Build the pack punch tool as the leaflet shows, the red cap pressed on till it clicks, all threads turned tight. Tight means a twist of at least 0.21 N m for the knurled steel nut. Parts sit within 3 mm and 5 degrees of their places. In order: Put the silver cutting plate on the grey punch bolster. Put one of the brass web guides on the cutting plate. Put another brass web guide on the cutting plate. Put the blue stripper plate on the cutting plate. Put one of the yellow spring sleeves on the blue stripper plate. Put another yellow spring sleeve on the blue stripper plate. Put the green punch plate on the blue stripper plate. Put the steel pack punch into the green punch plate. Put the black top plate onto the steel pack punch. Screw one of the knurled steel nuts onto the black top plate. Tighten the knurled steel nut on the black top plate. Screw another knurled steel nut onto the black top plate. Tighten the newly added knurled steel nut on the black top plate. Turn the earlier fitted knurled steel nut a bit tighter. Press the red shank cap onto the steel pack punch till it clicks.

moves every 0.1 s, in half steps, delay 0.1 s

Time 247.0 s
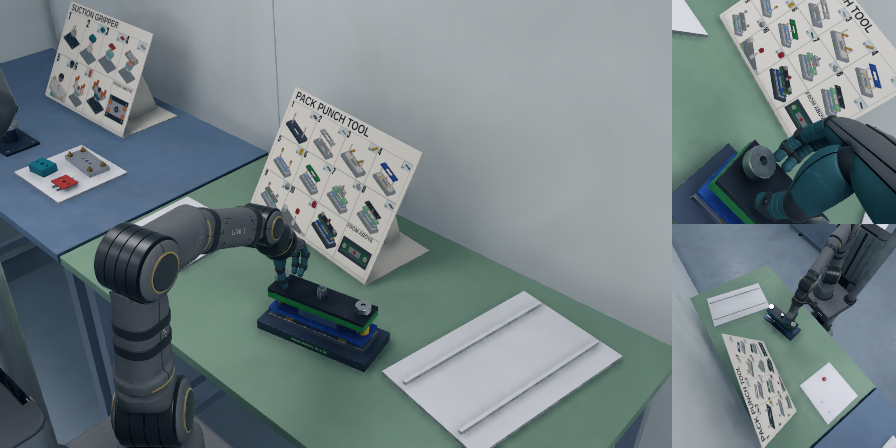C534 R482725539500600500547500588032t513517605i520562605m505561605e440649449

R448498528i500501500
R443500519
R452500495t508507500
R472500467t506508499
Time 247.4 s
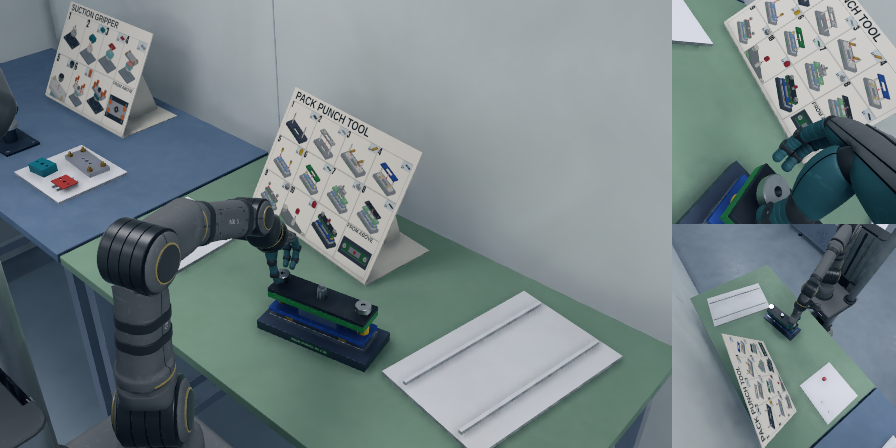C534 R476725544500600500547500588039t509511605i520562605m505562605e440649452

R508498453t501502500
R537498458
R556500471
R559502476m499493499
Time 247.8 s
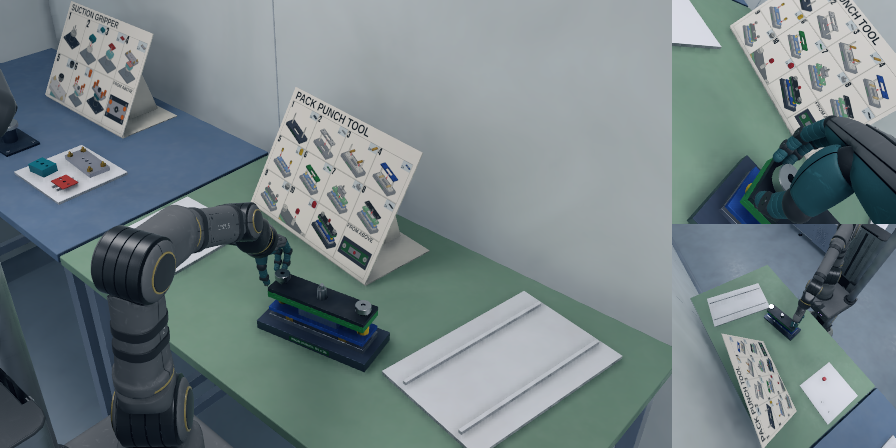C534 R474725539500600501547499588035t514517604i520562605m506568606e440649446

R542502482m499494499
R526500489i499495500m500498500
Rm500501500
Ri500499500m500501500
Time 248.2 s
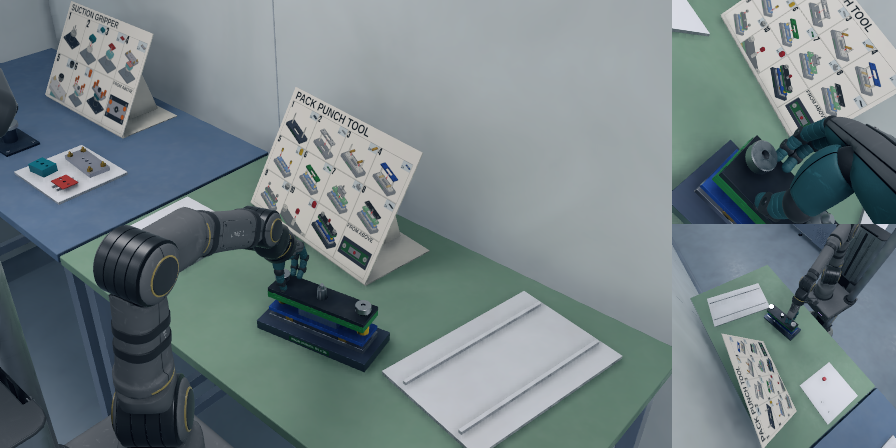C534 R481725536500600500547500588033t513517605i520563605m505561605e440649446

R503500501
hold
R504500513
R509500535
R499500547
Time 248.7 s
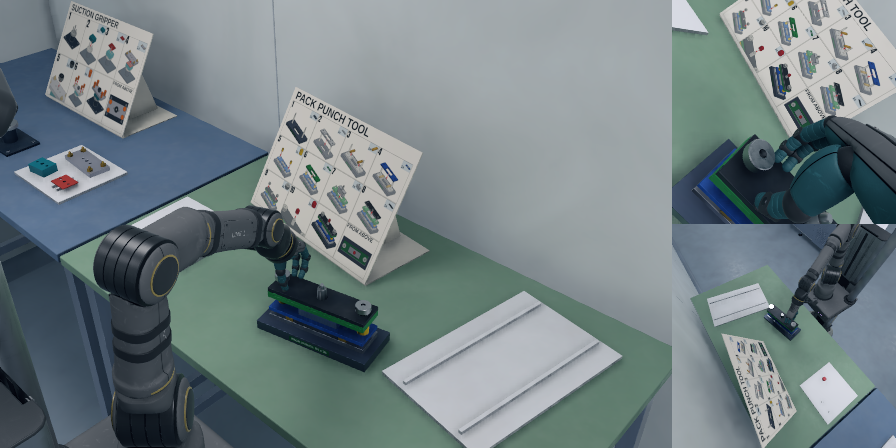C534 R482725536500600500548500588033t513517605i520562605m505562605e440649446

R475502546
R454500534
R443500525
R446500509t508505500
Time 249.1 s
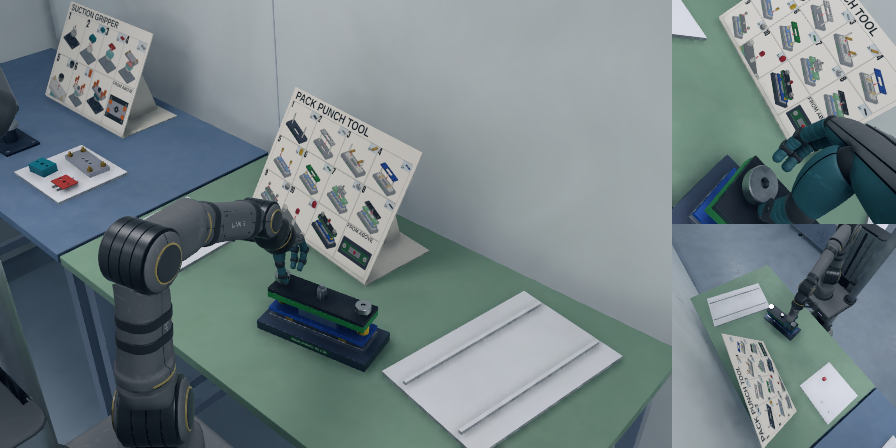C534 R480725543500600500547500588038t506512604i520562605m505562605e440649452

R460500482t509509500
R490500457t503505500
R524498452t500501500
R549500463
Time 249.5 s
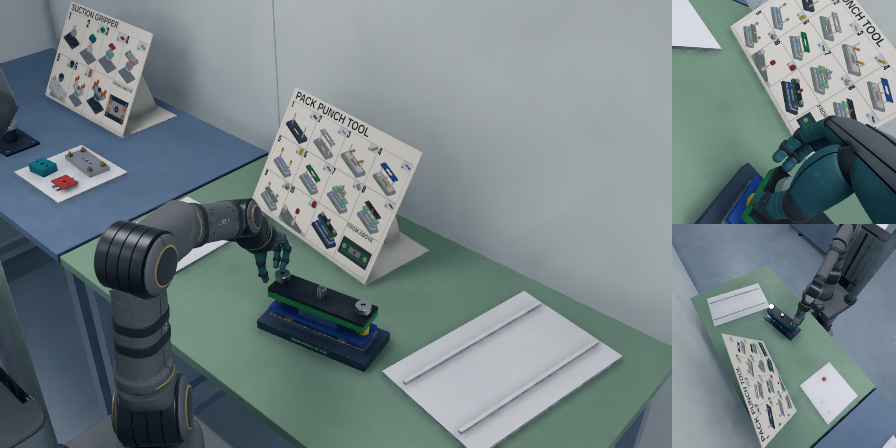C534 R472725542500600500547500588032t514517605i520562605m505562605e440649448

R561502474t499499500
R554502491i500499500m499493499
R540502520
R514500542i499497500m500499500
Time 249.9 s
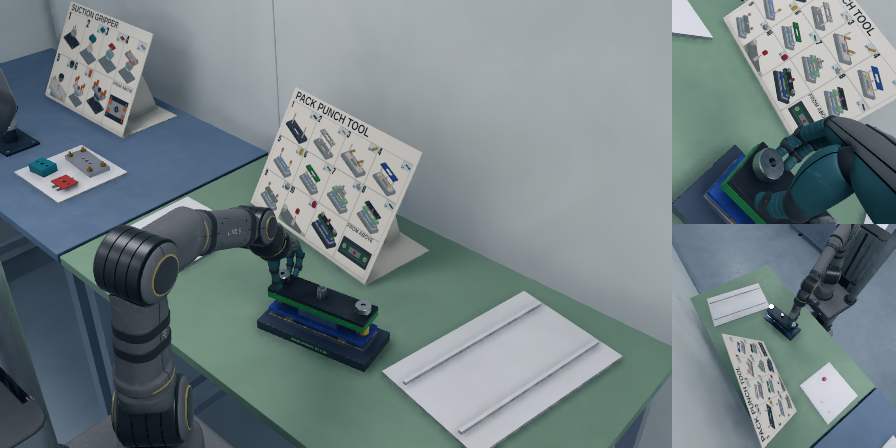C534 R480726537500600500547500588034t513517605i520564606m505562605e440649446

R482500546t499500500m500501500
R456500533
R443498525
R446500507t508506500
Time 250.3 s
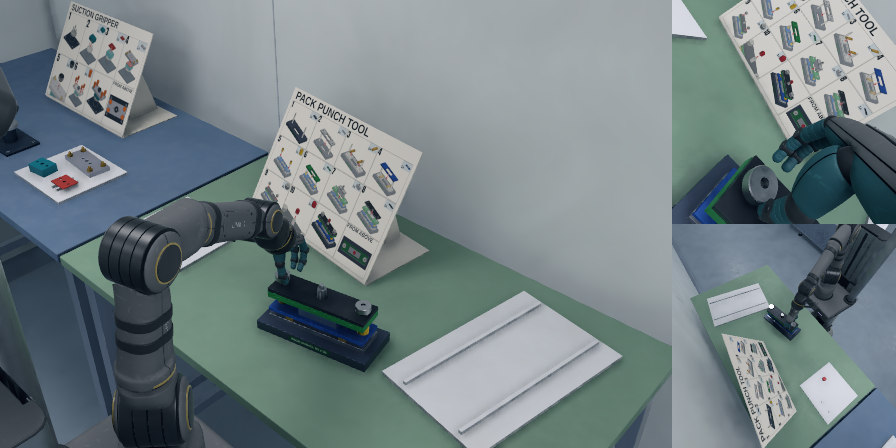C534 R480726543500600500547500588038t506512604i520562606m505562605e440649452

R460500482t509509500
R490500457t504505500
R523498455t500501500
R549500465t499499500
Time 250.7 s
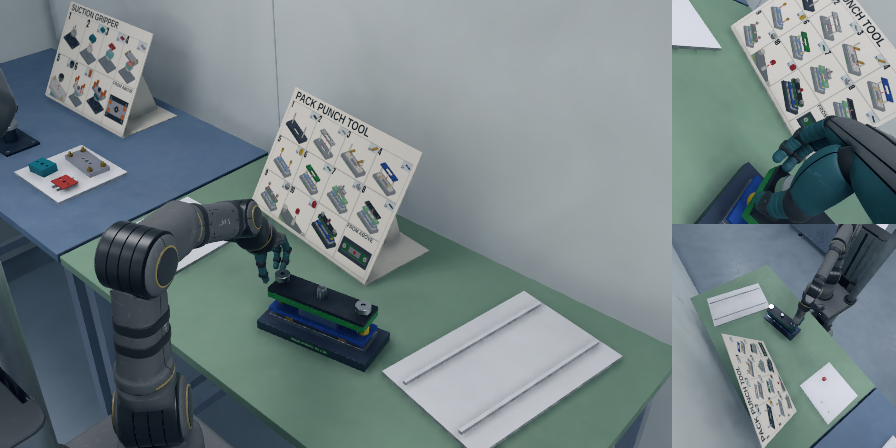C534 R472726541500600500547500588032t514518605i520562606m505562605e440649448

R561502474
R556502490t499499500m500493499
R542500520m500497499
R514500542i500497499m500499500
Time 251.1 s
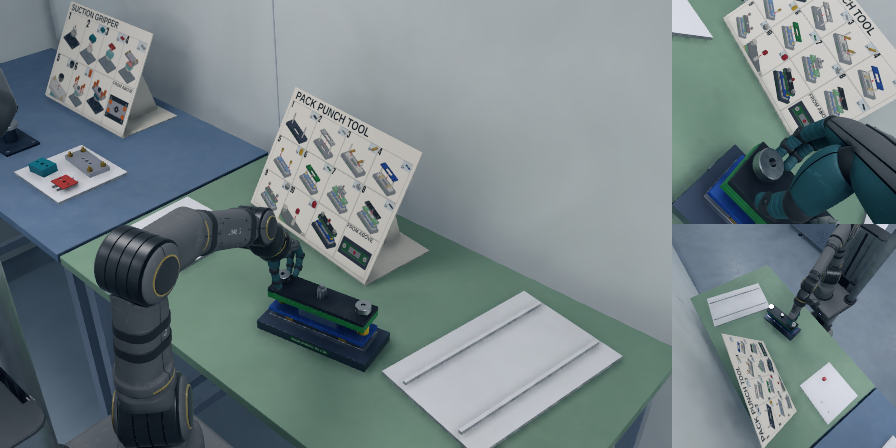C534 R480726537500600500547500588034t513517605i520564606m505563605e441649446

R480500547m500501500
R456500533
R443498525i500501500
R446500509t508506500
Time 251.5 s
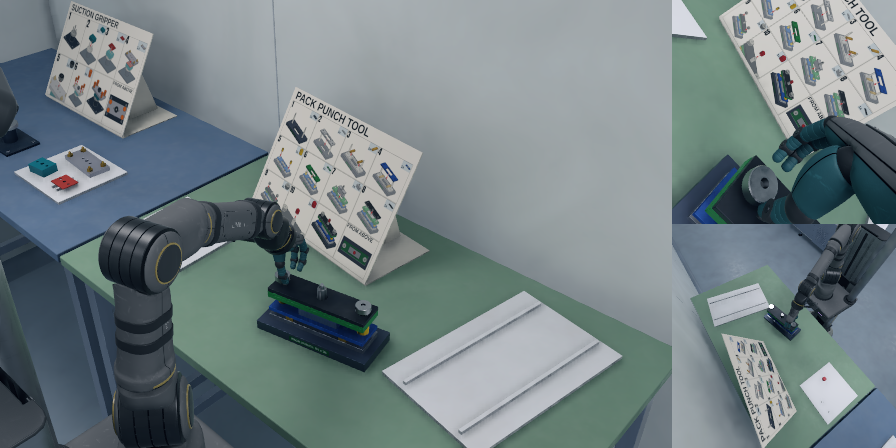C534 R480726543500600500548500588037t506512604i520561605m505562605e440649452

R460500482t509509500
R490500457t503505500
R522498453t500501500
R547500465t499499500e515500476
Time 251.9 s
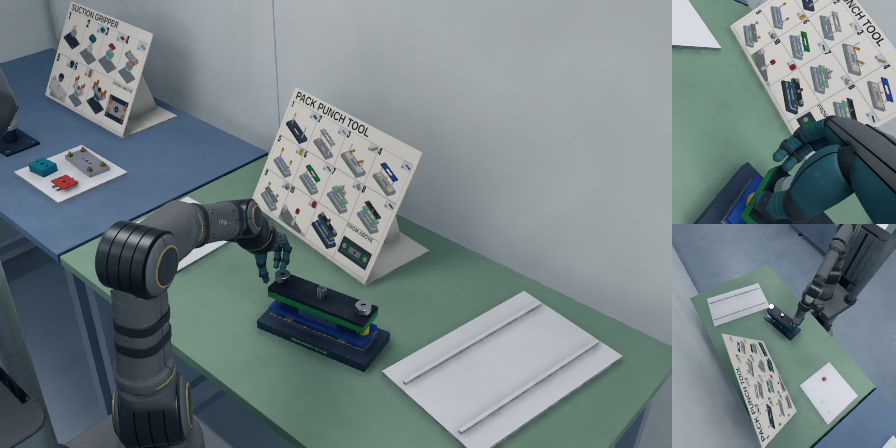C534 R472726541500600500547500588032t514517604i520562605m505562605e440649448

R561502474t499499500m499496499e515500493
R554502493t499499500m499493499
R542500520i499496500
R514500542i499496500m500499500
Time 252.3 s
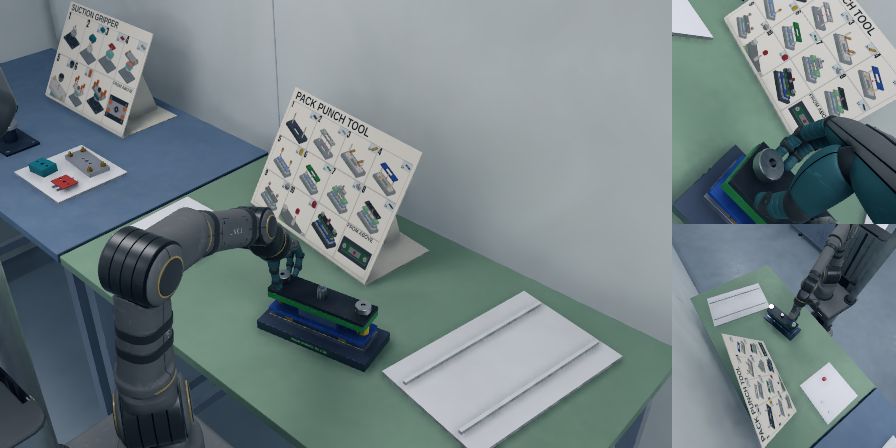C534 R480726537500600500547500588034t513517605i520565605m505563605e442649446

R482500546i500499500m500501500
R456500533
R443500525
R446500507t508506500
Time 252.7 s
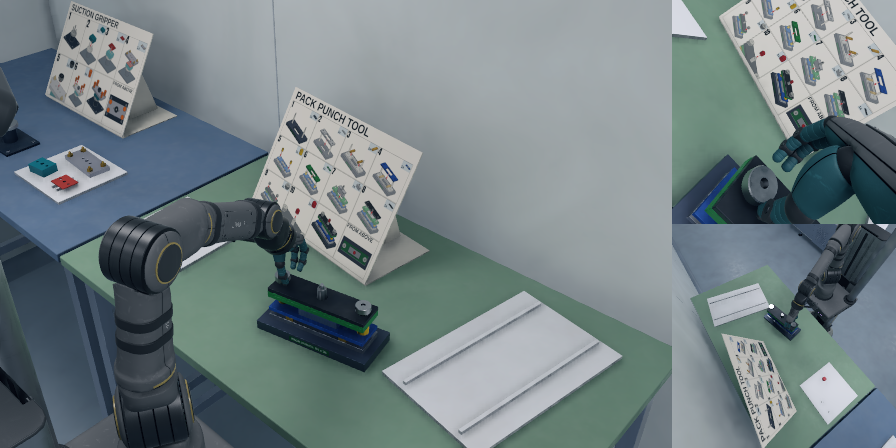C534 R480726543500600500548500588038t506512604i520562605m505562605e440649452

R462500481t509509500
R490500457t503505500
R523498455t500501500
R547500465
